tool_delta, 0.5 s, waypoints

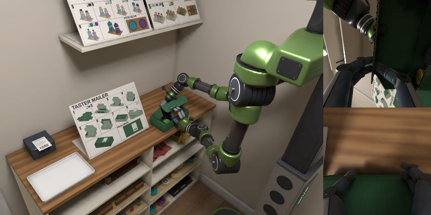R 79 920 1374, -29 92 28, 62 -4 78, 103, tips 0 -60 146, 12 60 147, -12 60 147. L 117 851 1237, -65 -45 61, -33 89 31, 0, tips 0 0 141, 12 -15 145, -12 -15 146. Base. Camera 1845, 4 56 83, 100 -6 0

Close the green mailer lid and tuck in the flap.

R498499500500508499503t500498500i500500500m500499500 L500513495447499500509t500510500i500492501m500493501 B500500500
